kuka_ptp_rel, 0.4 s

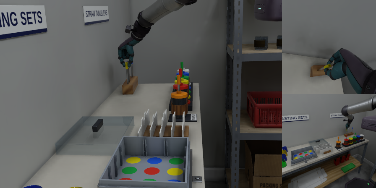R joints -14 101 -77 68 123 44 -45, 688 -238 140, 0 0 -100, 90 -44 0, 4, tips 16 34 123, 16 62 124, 6 43 70, -10 40 62, -21 40 56. Torso joints 899. Base. Camera 373 1251 385, 16 -95 -25, -99 -16 -5

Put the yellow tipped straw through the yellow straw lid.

PTP_REL {A1 0.02, A2 0.06, A3 0.03, A4 -0.07, A5 0.04, A6 -0.06, A7 0.00}
GRIP(11.0)
SET_thumb({thumb_x -0.5, thumb_y -3.3, thumb_z 0.7})
SET_index({index_x -0.5, index_y 1.7, index_z 0.6})
SET_middle({middle_x 0.1, middle_y 0.8, middle_z 3.0})
SET_ring({ring_x 0.1, ring_y 0.3, ring_z 1.3})
SET_little({little_x -0.5, little_y 0.3, little_z 1.3})
